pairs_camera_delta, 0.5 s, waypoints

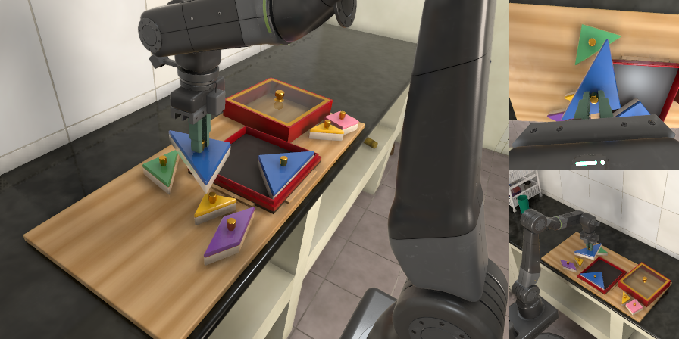R -105 -52 701, -7 80 60, 42 -52 75, 15. Base. Camera 521, 6 -80 -60

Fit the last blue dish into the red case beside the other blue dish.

position x=+75 y=+2 z=+44 rotation rx=+1.8 ry=-20.6 rz=-16.1 grip=-15 | base forward=+0 left=+0 turn_left=+0.0
